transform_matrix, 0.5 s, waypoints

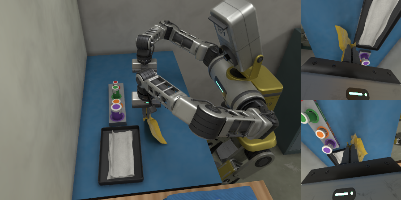R 397 -191 973, 2 10 -100, -99 14 0, 2. L 427 22 972, -1 -11 -99, 99 -14 0, 2. Base. Camera 555 768 1724, -14 -74 -66, -98 19 0
right matrix: -0.142 -0.990 0.017 0.397 -0.985 0.143 0.096 -0.191 -0.097 -0.003 -0.995 0.973; gripper: 0.002
left matrix: 0.140 0.990 -0.011 0.427 0.984 -0.141 -0.106 0.022 -0.107 0.004 -0.994 0.972; gripper: 0.002
base: 0.000 0.000 0.000

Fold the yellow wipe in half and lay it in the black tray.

right matrix: -0.164 -0.986 0.005 0.414 -0.985 0.164 0.055 -0.133 -0.055 0.004 -0.998 1.021; gripper: 0.003
left matrix: 0.162 0.987 -0.005 0.440 0.985 -0.163 -0.054 0.080 -0.054 0.004 -0.999 1.022; gripper: 0.003
